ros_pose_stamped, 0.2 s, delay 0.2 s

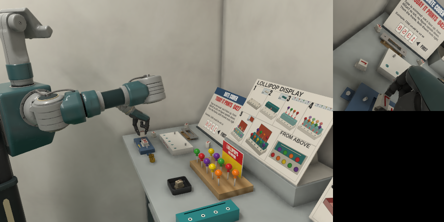R 555 -42 871, 0 0 -100, 84 -54 0, 10, tips 16 28 124, 16 62 125, 7 45 62, -10 43 56, -22 42 51. Base. Camera -280 -936 1377, 72 62 -31, 65 -76 -4
pose: {position: {x: 0.5549, y: -0.0419, z: 0.8712}, orientation: {x: 0.878, y: 0.479, z: 0.001, w: 0.000}}
gripper: {position: 0.0105}
thumb: {thumb_x: 0.0158, thumb_y: 0.0277, thumb_z: 0.1244}
index: {index_x: 0.0160, index_y: 0.0616, index_z: 0.1254}
middle: {middle_x: 0.0067, middle_y: 0.0449, middle_z: 0.0623}
ring: {ring_x: -0.0103, ring_y: 0.0428, ring_z: 0.0561}
little: {little_x: -0.0219, little_y: 0.0416, little_z: 0.0510}
base: {forward: 0.0000, left: 0.0000, turn_left: 0.000}

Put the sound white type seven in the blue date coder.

pose: {position: {x: 0.5547, y: -0.0453, z: 0.8681}, orientation: {x: 0.877, y: 0.479, z: 0.014, w: 0.030}}
gripper: {position: 0.0000}
thumb: {thumb_x: 0.0172, thumb_y: 0.0407, thumb_z: 0.1213}
index: {index_x: 0.0178, index_y: 0.0485, index_z: 0.1213}
middle: {middle_x: 0.0067, middle_y: 0.0449, middle_z: 0.0622}
ring: {ring_x: -0.0106, ring_y: 0.0423, ring_z: 0.0560}
little: {little_x: -0.0215, little_y: 0.0416, little_z: 0.0509}
